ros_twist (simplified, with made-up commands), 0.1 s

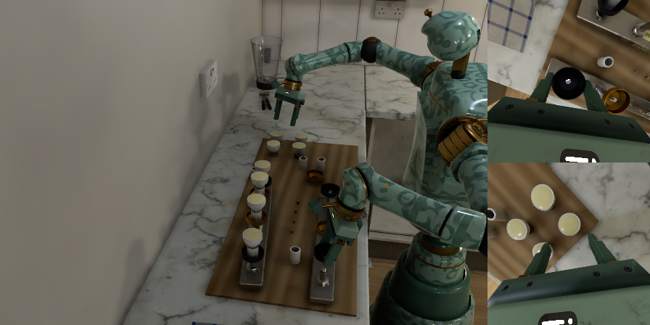R 574 -310 1017, 16 25 -96, 84 -54 0, 72. L 371 454 1038, 29 5 -96, 21 -98 1, 57. Base. Camera 373 1375 1821, 18 -84 -51, -98 -20 -1

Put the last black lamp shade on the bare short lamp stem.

right_twist: {linear: {x: 0.000, y: 0.000, z: 0.000}, angular: {x: 0.00, y: 0.00, z: 0.00}}
right_gripper: {position: 0.072}
left_twist: {linear: {x: 0.008, y: 0.002, z: -0.080}, angular: {x: 0.02, y: -0.01, z: -0.04}}
left_gripper: {position: 0.051}
cmd_vel: {linear: {x: 0.000, y: 0.000}, angular: {z: 0.00}}
